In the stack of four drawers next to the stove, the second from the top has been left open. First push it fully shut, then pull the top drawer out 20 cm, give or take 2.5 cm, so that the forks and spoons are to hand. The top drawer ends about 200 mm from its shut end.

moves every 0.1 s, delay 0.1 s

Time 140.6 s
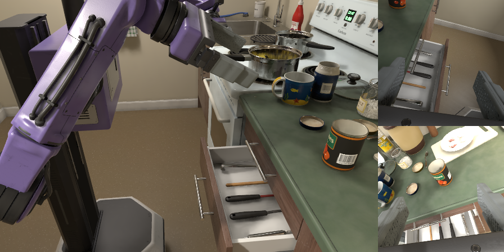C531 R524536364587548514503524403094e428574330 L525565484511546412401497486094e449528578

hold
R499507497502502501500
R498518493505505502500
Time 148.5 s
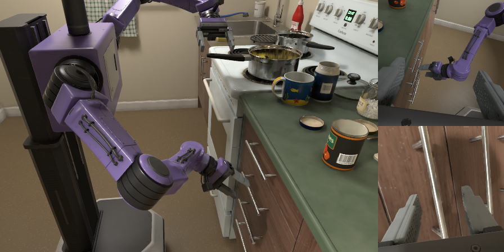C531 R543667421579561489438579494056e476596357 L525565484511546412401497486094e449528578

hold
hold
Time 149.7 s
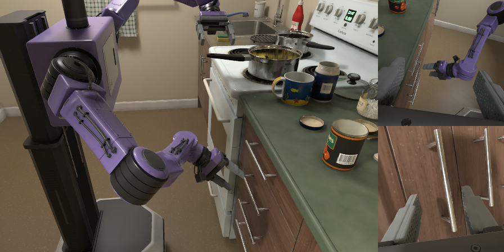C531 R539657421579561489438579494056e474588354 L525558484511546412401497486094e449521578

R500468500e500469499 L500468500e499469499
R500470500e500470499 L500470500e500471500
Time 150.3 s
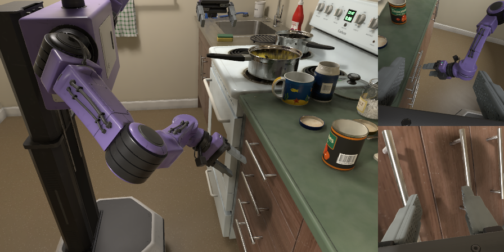C531 R539642421579561489438579495056e475574353 L525543484511546412401497486094e449507578

R500472500e500471500 L500471500e500471500
R500472500e500471500 L500472500e500471500
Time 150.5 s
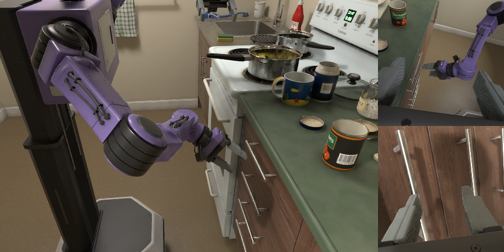C531 R539637421579561489438579495056e475570353 L525539484511546412401497486094e449503578

R500475500e500473501 L500475500e501473501
R500481500e500477501 L500481500e501477501
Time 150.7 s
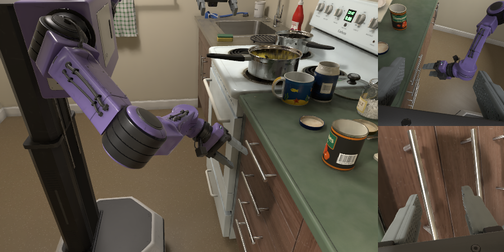C531 R539633421579561489438579495056e475565353 L525534484511546412401497486094e449498578

hold
hold
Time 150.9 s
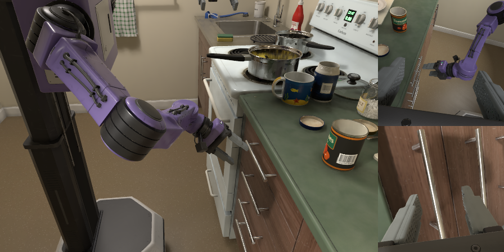C531 R539630421579561489438579495056e475561354 L525531484511546412401497486094e449494578

hold
hold
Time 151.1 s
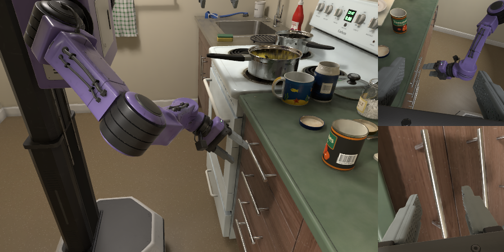C531 R539629421579561489438579495056e475560354 L525530484511546412401497486094e449493578

hold
R508502501500500499492
R517506502500500499479
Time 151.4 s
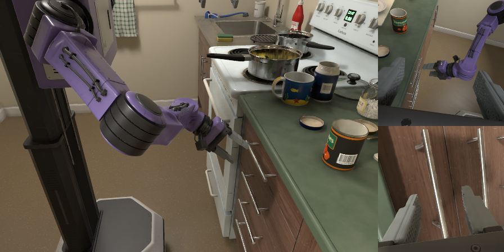C531 R539629421579561489438579495056e475560354 L525530484511546412401497486094e449493578

R527512504
R533516504
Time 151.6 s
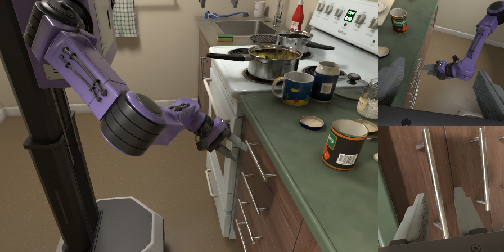C531 R541629421579560489439579495035e475560355 L525529484511546412401497486094e449493578

R531517504
R527516503
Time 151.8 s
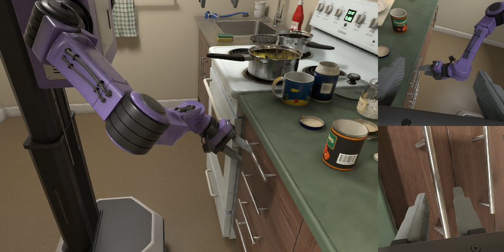C531 R546631422579560489439579494035e477561357 L525530484511546412401497486094e449493578

R521514502
R517511502501499500497
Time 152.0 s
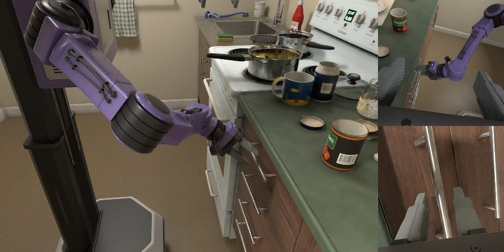C531 R550634422579560489439579495035e478563359 L525530484511546412401497486094e449493578

R511508501
R506504501
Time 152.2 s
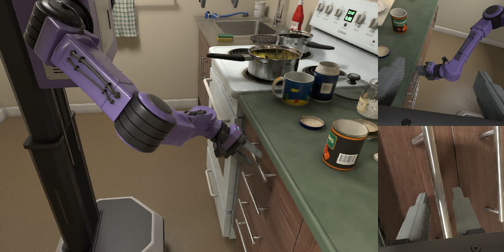C531 R553636423579560489439579495032e479564361 L525530484511546412401497486094e449493578

R502502500500500500500
R500500500500500500469
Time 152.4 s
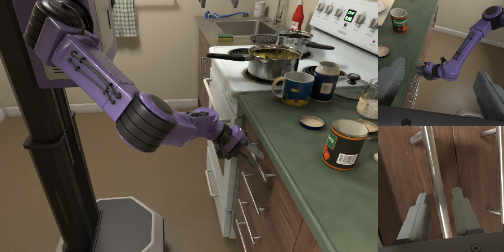C531 R555637423579560490439579495032e479564362 L525530484511546412401497486094e449493578

hold
hold
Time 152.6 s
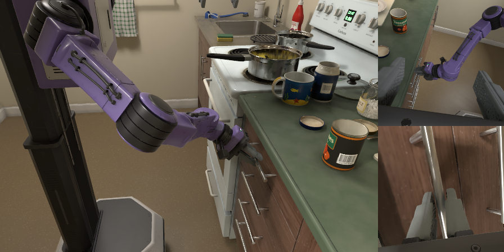C531 R555637423579560490439579495011e479564362 L525530484511546412401497486094e449493578

hold
R499499500
R494499500
R487499499500500501500
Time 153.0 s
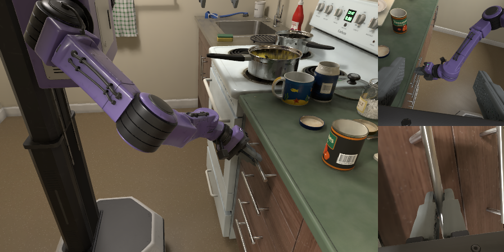C531 R555637423579560490439579495012e479564362 L525530484511546412401497486094e449493578

R474500498
R460500496500500502500
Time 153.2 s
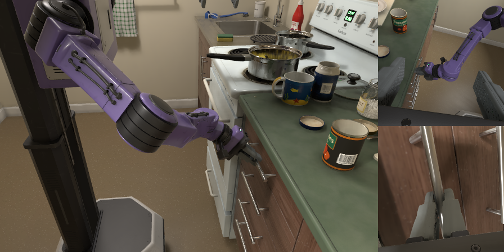C531 R554637423579560490439579495012e479564361 L525530484511546412401497486094e449493578

R444500495500500503500
R434500494499500504500
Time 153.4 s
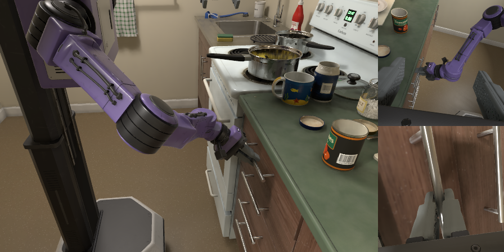C531 R552637422579560490439579495012e478564360 L526530484511546412401496486094e449493578

R434500494499500504500
R438500494500500504500
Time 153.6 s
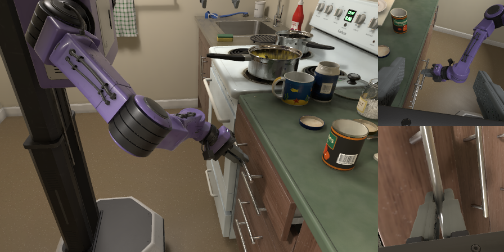C531 R541637421578561490438578495012e476563357 L525530484511546412401497486094e449493578

R440500494500500504500
R439500494500500504500e483501486
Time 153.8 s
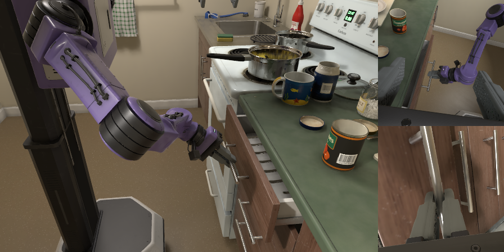C531 R532637421577563490437577494012e473563354 L525529484511546412401497486094e449493578

R440501494499500504500e484502488 L498499500
R445501495499500504500e485503490
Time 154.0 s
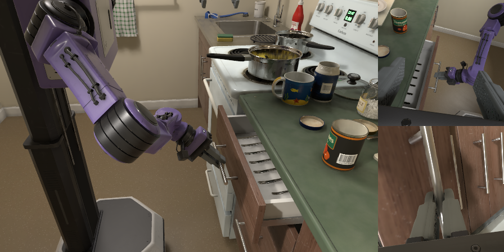C531 R523637420576564490436576494012e471563352 L525530484511546412401497486094e449493578

R454501496
R464501497500500503500
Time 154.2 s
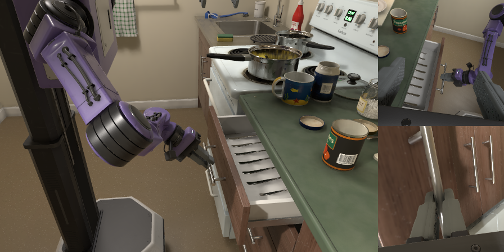C531 R515637419575565490434575494012e468563350 L525530484511546412401497486094e449493578

R473501498
R480501498500500502518
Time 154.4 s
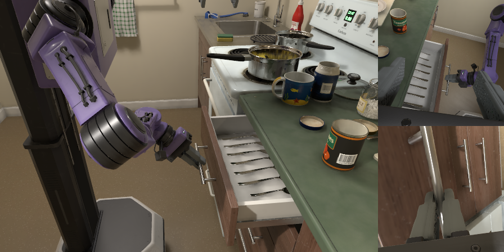C531 R509637419575566489434575494012e467563350 L525529484511546412401497486094e449492578

hold
hold
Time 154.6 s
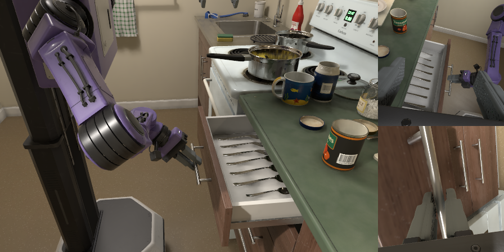C531 R505638418574566489433574494030e466564349 L525530484511546412401497486094e449492578

R498500500
R498499500500500501504
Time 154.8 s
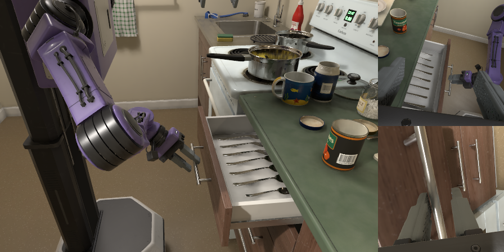C531 R504638418574567489433574494030e465564349 L524529484511546412401497486094e449492578

R493495500
R486489499500500500523
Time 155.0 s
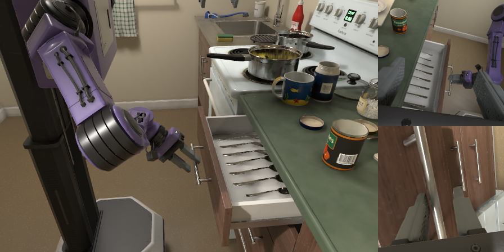C531 R504638418574567489432573494034e465564349 L525530484511546412401497486094e449492578

R475484497
R466481496500500500524
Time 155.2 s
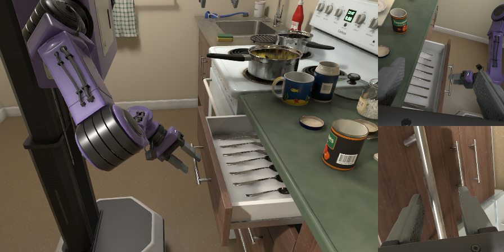C531 R502636418573567490432573494057e465563348 L525530484511546412401497486094e449492578

R458483495
R456486496500500500513
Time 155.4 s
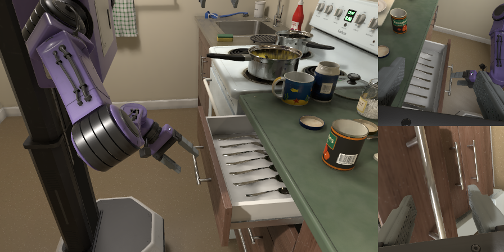C531 R498634418573567490432573494081e464563347 L525529484511546412401497486094e449492578

R458491496
R465495497
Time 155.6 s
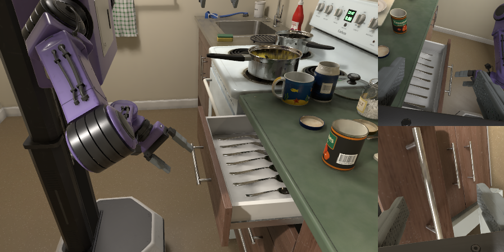C531 R491631417573567490432573494094e462562346 L525530484511546412401497486094e449492578

R477497497
hold
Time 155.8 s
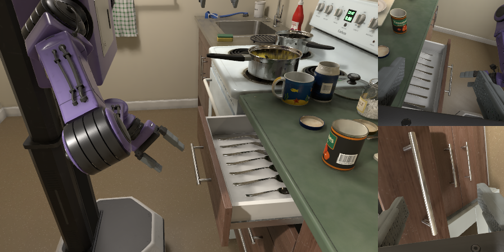C531 R485630417573567490432573494094e461563346 L525529484511546412401497486094e449492578

hold
hold
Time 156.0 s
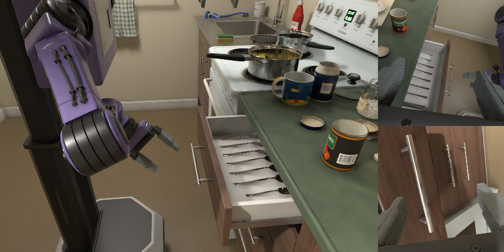C531 R482630416573567490432573494094e460564345 L525529484511546412401497486094e449492578

hold
hold
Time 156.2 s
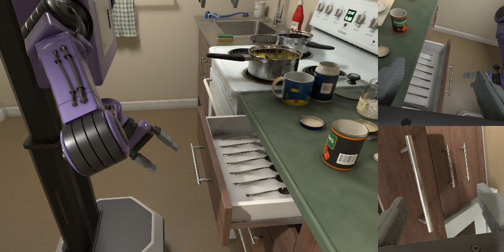C531 R482630416573567490432573494094e460564345 L525530484511546412401497486094e449492578

hold
hold
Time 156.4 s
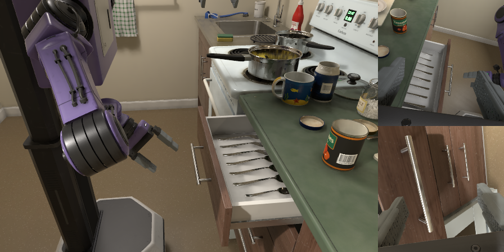C531 R482630416573567490432573494094e460564345 L525530484511546412401497486094e449492578

hold
hold
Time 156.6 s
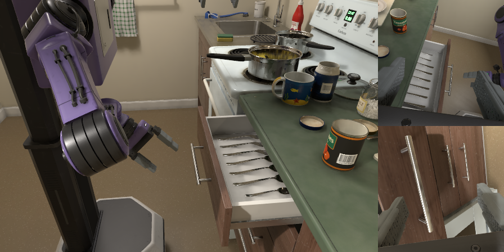C531 R482630416573567490432573494094e460564345 L525529484511546412401497486094e449492578

hold
hold
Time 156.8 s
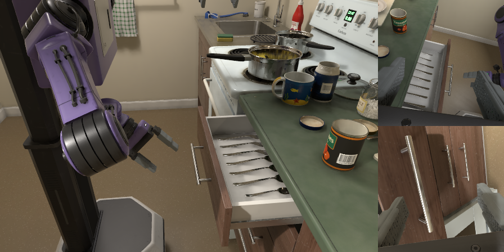C531 R482630416573567490432573494094e460564345 L525529484511546412401497486094e449492578

done
